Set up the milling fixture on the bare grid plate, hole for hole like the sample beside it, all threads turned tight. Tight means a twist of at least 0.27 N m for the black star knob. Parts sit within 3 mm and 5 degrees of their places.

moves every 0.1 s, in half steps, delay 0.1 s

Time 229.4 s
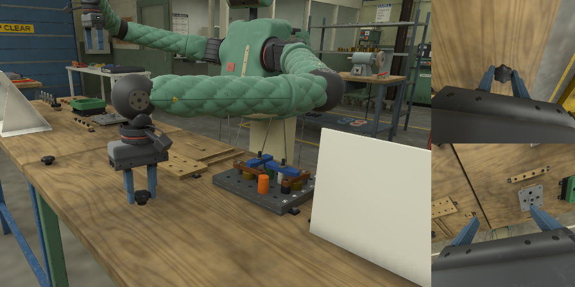C518 R376507582500600500436500577110e370483705 L462578405500600499419499442036e579527463

L592474571502474499500e593494501
L592472571502474499500
L592470573502474501500
L590470571502476501500
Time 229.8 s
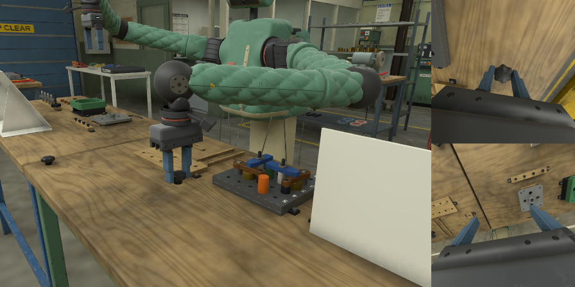C518 R376507582500600500436500577110e370483705 L480573419500600499430499428036e602525465

L594472572502474499500
L590472571502476499500
L592472573502474499500e585480521
L592472573502474501500e582478525
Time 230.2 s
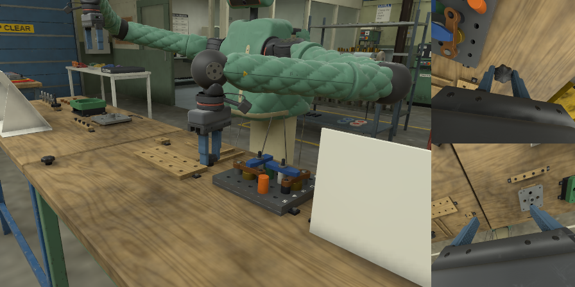C518 R376507582500600500436500577110e370483705 L499568434500600499444499417036e623521470

L592470571502474501500e581478529
L592474571502476501500e583476531
L589476568501476498500
L581484562501478498500
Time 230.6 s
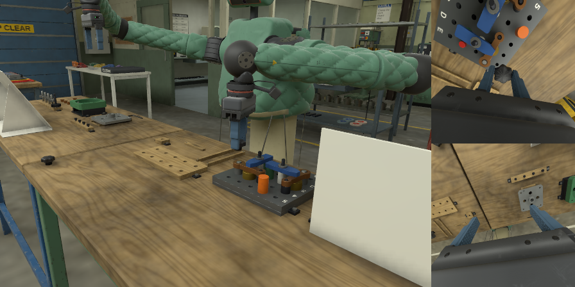C518 R376508582500600500436500577110e370484705 L517563448499600499459499409036e643516478

L563500551502482499500
L542522535502488501500
L522530518
L508526508
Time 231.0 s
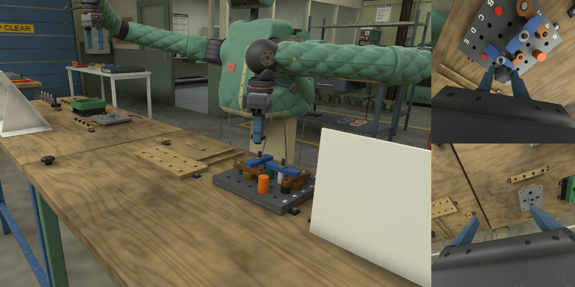C518 R376507582500600500436500577110e370483705 L528565457500600500470500405036e652513484

L501512504
hold
hold
hold
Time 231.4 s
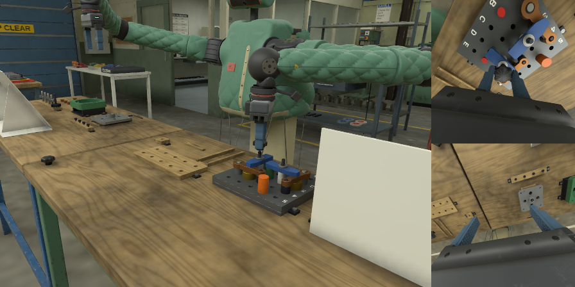C518 R376508582500600500436500577110e370483705 L529568457500600500470500405036e653514484

hold
L499498502
L498498501
hold
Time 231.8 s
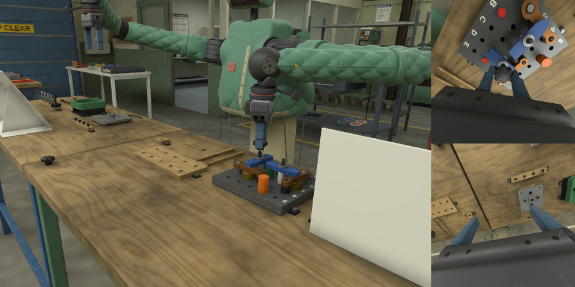C518 R376507582500600500436500577110e370483705 L529568457500600500470500405036e653514484

hold
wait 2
L501498502
L501502502
L501506502
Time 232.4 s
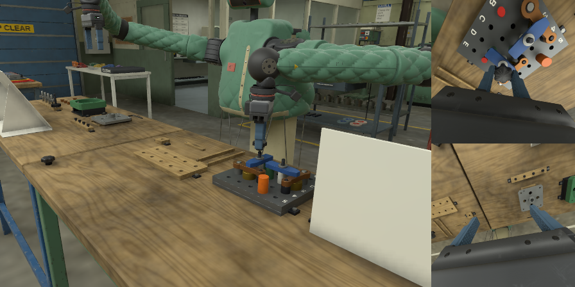C518 R376507582500600500436500577110e370483705 L528568457500600500470500405036e653514484

L501508504
L501508504
L501508502
L499508502
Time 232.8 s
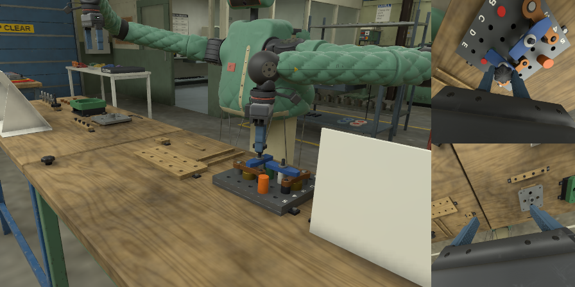C518 R376507582500600500436500577110e370483705 L529570457500600500470500405036e653514484

L499508502
hold
hold
hold
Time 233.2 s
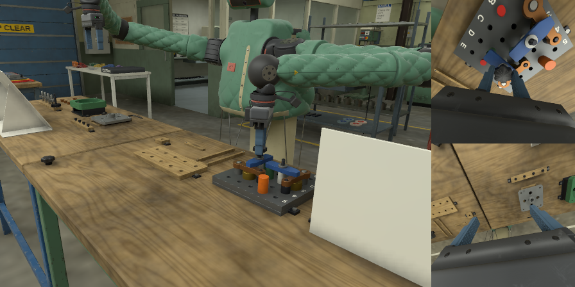C518 R376507582500600500436500577110e370483705 L529572457500600500470500405036e653514484

L499498502500522500500
L499500502500548500500
L499500502500578500500
L499500502500598500500
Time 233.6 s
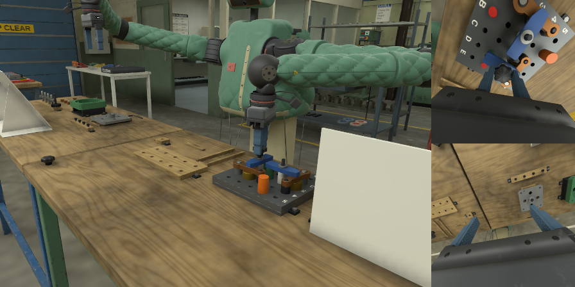C518 R376507582500600500436500577110e370483705 L529572457500600500443500418036e652514484

L499500502500610500500
L499500504499616502500
L499500504499616502500
L499500504500614500500
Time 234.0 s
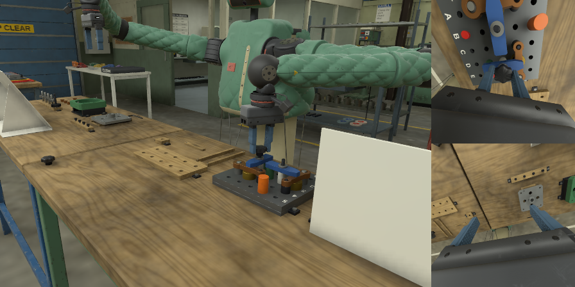C518 R376507582500600500436500577110e370483705 L529572457500600500402500482036e653514484

L499500504500614500500e488500490
L499500504500614500500
L499500504500616500500
L499500504500614500500
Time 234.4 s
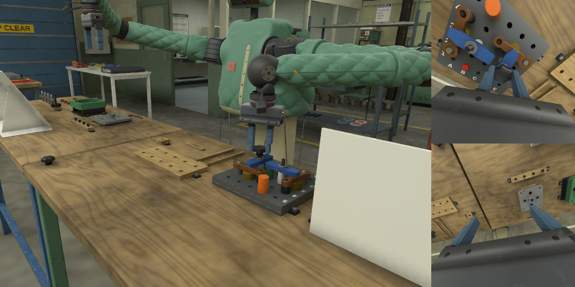C518 R376507582500600500436500577110e370483705 L528572457500600500419500558036e652514484

L499500504500616500500
L499500504500614500500
L499500504500614500500
L499500504500612500500
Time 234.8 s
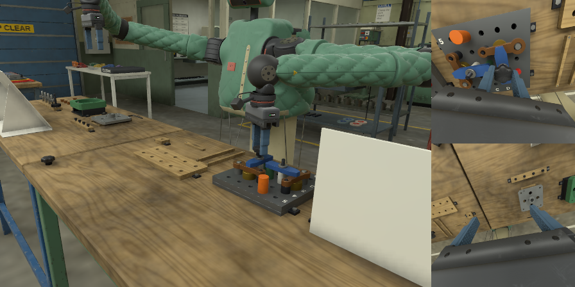C518 R376507582500600500436500577110e370483705 L528572457500600500486500599036e652514484

L499500504500612500500
L499500504500614500500
L499500502500614500500
L499500502500612500500
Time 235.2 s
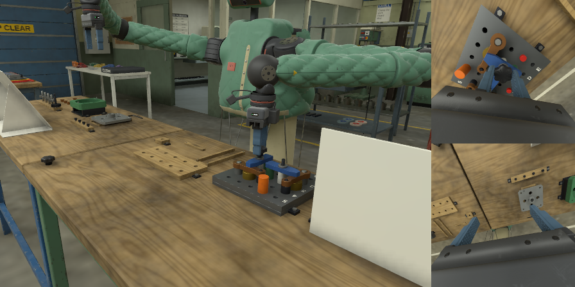C518 R376507582500600500436500577110e370483705 L528572458500600500561500579036e652514484

L499500502500614500500
L499500502500616500500
L499500502500614500500e489500493
L499500502500614500500
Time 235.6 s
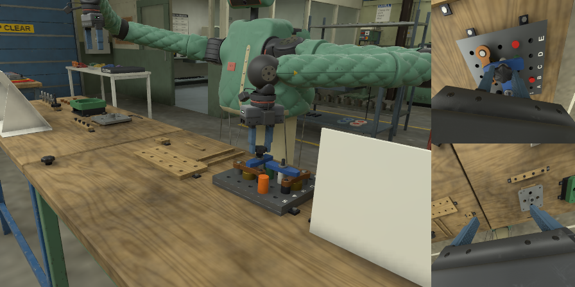C518 R376507582500600500436500577110e370483705 L528572458500600500599500511036e652514484

L499500502500614500500
L499500502500614500500
L499500502500616500500
L499500502500610500511
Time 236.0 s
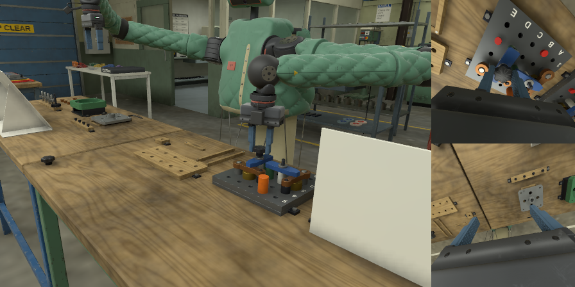C518 R376507582500600500436500577110e370483705 L529572458500600500578500437036e653514484

L499500502500594500500
L499500502500564500500
L499496502500516500500
L501494504500466500500
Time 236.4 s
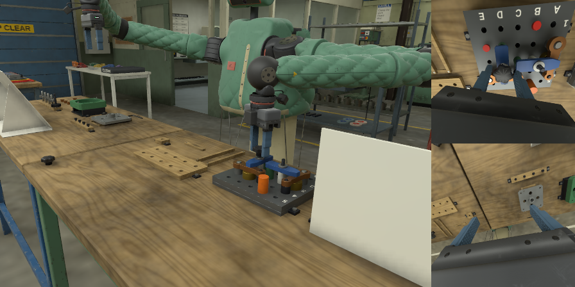C518 R376507582500600500436500577110e370483705 L528573457500600500543500410047e652514484

L501494504500422500500
L501496502498396499500
L501496502498386499500
L501498502500384500500
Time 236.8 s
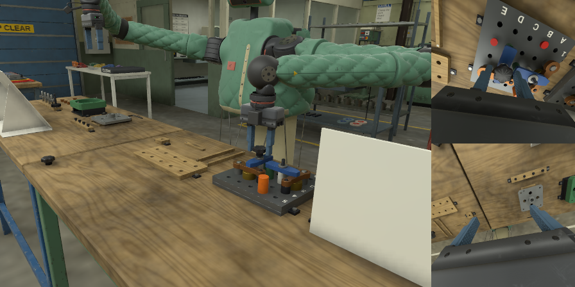C518 R376507582500600500436500577110e370483705 L528573457500600500589500454047e652514484

L501496502500384500500
L499496502500384500500
L499496504500382500500
Re499504489 L501498504500384500500e488500492
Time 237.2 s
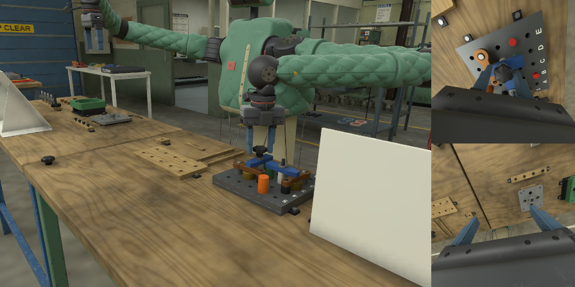C518 R376507582500600500436500577110e370483705 L528573457500600500594500535047e653514484

L501496502500384500500
L501494502500374500500
L501496502500374500500
L501498504500378500500
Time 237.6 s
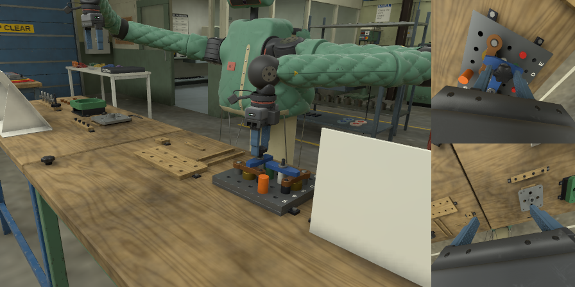C518 R376507582500600500436500577110e370483705 L529573457500600500539500592047e653514484

L499496502500382500500
L499496502500382500500
L499496502500384500500
L501496504500382500500
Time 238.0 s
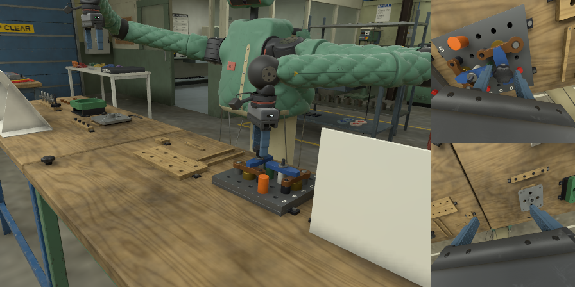C518 R376507582500600500436500577110e370483705 L528573457500600500457500590047e653514484

L501496504500384500500
L501496502500382500500
L501496502500384500500
L501498502500384500500
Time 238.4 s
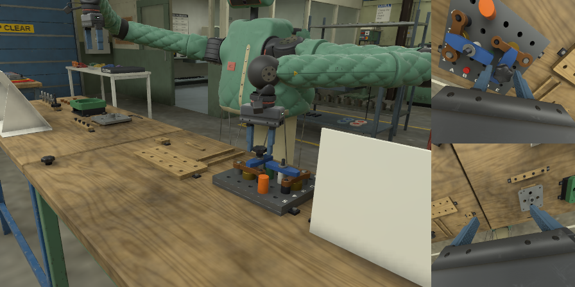C518 R376507582500600500436500577110e370483705 L529572457500600500405500531047e653514484

L499498502500382500500
L499496502500384500500
L499496504500382500500
Re499504489 L501496504500382500500e489500493
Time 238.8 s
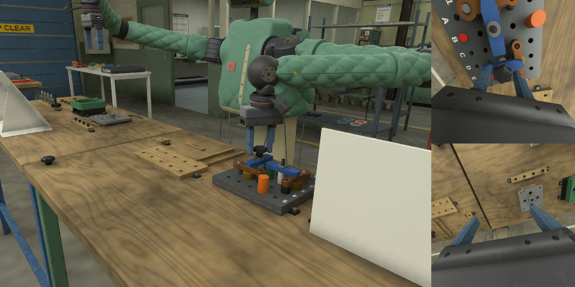C518 R376507582500600500436500577110e370483705 L528573457500600500413500450047e652514484

L501496502500382500500
L501494502500378500500
L501496502500398500500
L501498504500428500500
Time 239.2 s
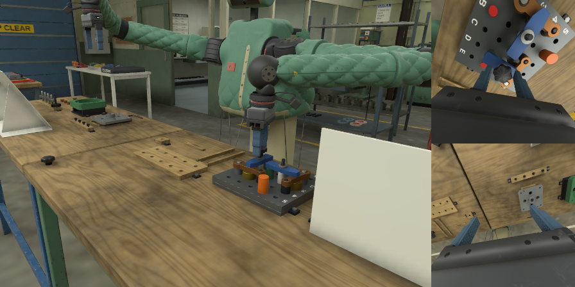C518 R376507582500600500436500577110e370483705 L528573457500600500473500404047e653514484

L501496502500462500500
hold
hold
L499496504
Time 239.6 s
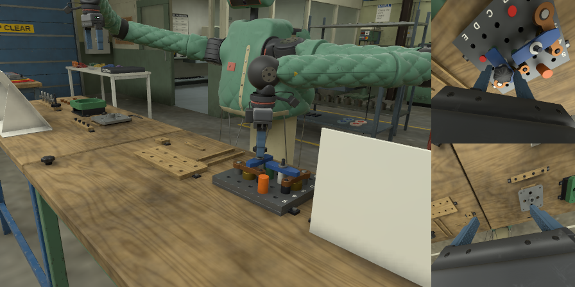C518 R376507582500600500436500577110e370483705 L529573457500600501489501401047e653514484

hold
hold
L501496502498524499460
L501496502498550499460
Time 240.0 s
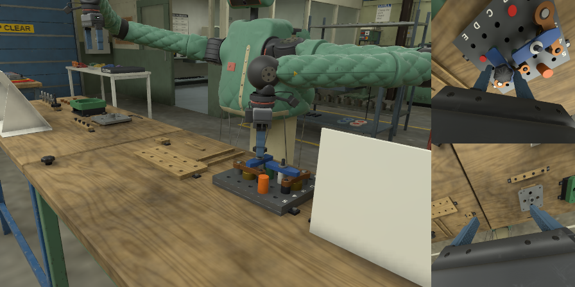C518 R376507582500600500436500577110e370483705 L528573457500600500484500401047e653514484

L501496502500580500460
L499498502500602500463
L499498502500616500500
L499498502500616500500
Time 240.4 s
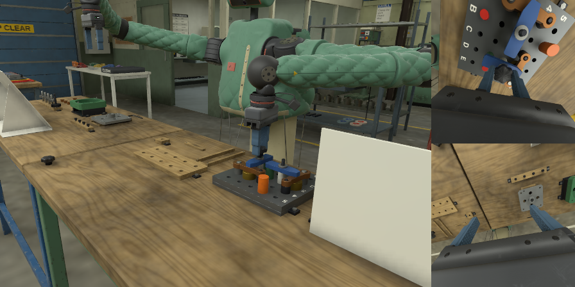C518 R376507582500600500436500577110e370483705 L528573457500600500427500432035e652514484

L499498502500618500500
L499498502500618500500
L499498502500618500500
L501498502500616500500
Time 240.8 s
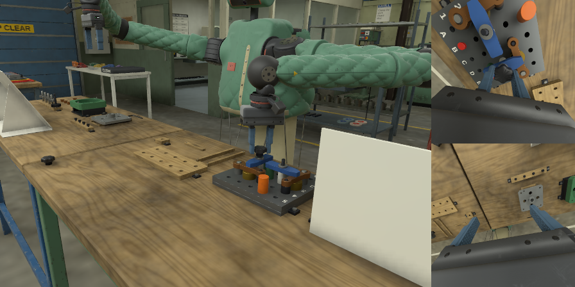C518 R376507582500600500436500577110e370483705 L528573457500600500400500509035e652514484

L499498502500616500500
L499498502500618500500e490502491
L499498502500618500500
L499498502500616500500
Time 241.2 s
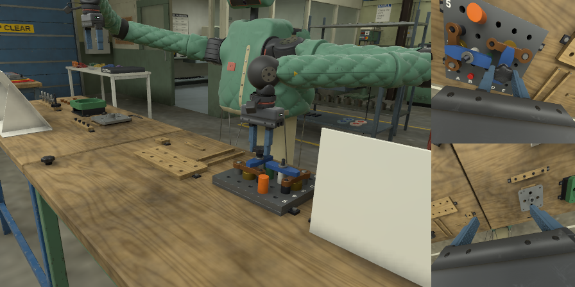C518 R376507582500600500436500577110e370483705 L528573457500600500439500579035e652514484

L499498502500618500500
L499498502500620500500
L499498502500618500500
L499498502500618500500
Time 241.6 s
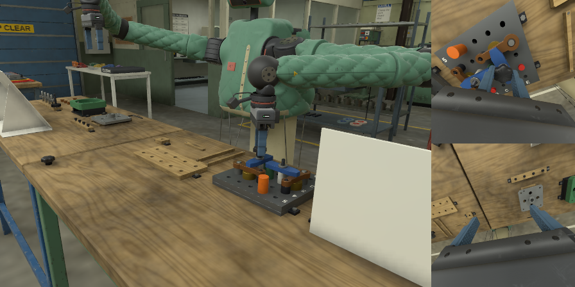C518 R376507582500600500436500577110e370483705 L528573457500600500518500598035e653514484

L499498502500616500500
L499498502500616500500
L499498502500618500500
L499498502500618500500
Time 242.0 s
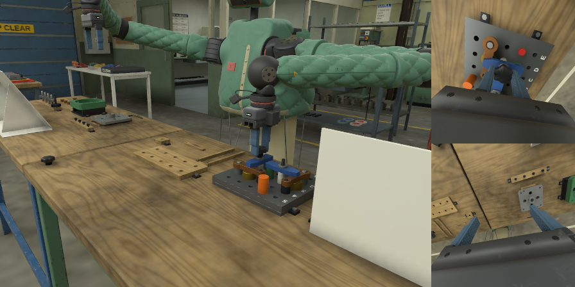C518 R376507582500600500436500577110e370483705 L528573457500600500585500553035e653514484

Re499502489 L499498502500616500500e488500492
L499498502500618500500
L499498502500624500500
L499498502500620500500
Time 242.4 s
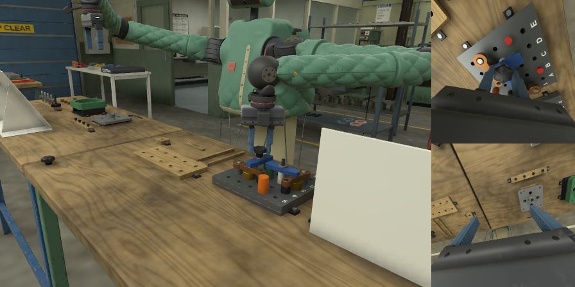C518 R376507582500600500436500577110e370483705 L528573457500600500596500473035e653514484

L499498502500616500500
L499498502500614500512
L499498502500596500500
L499498502500564500500
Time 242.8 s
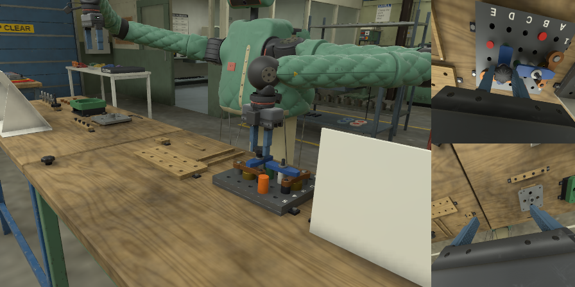C518 R376507582500600500436500577110e370483705 L528573457500600500551500414035e652514484

L499498502500514500500
L499498502500466500500
L501496504500424500500
L501494504498398499500
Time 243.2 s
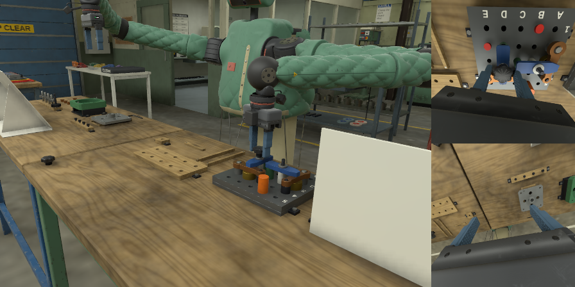C518 R376507582500600500436500577110e370483705 L528573457500600501563500422047e652514484

L501494504498384499500
L501496502500384500500
L501498502500384500500
L501498502500382500500
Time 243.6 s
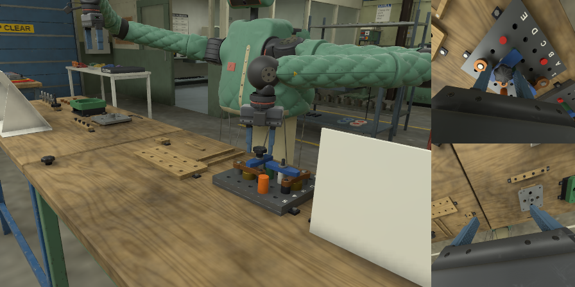C518 R376507582500600500436500577110e370482705 L529573457500600500600500493047e653514484

L499496504500382500500
L499496502500382500500e488500492
Re497508489 L501496502500384500500
L501496502500384500500e490504491
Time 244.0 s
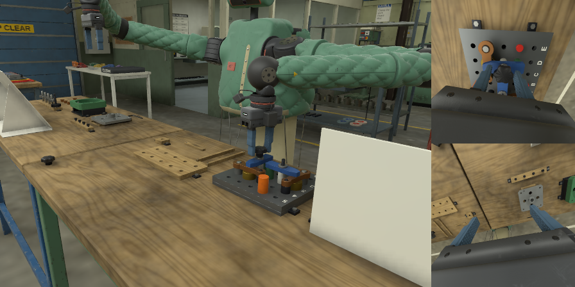C518 R376507582500600500436500577110e370482705 L528573457500600500573500568047e653514484

L501498504500382500500
L499494502500382500500
L501498502500380500500
L501496502500380500500
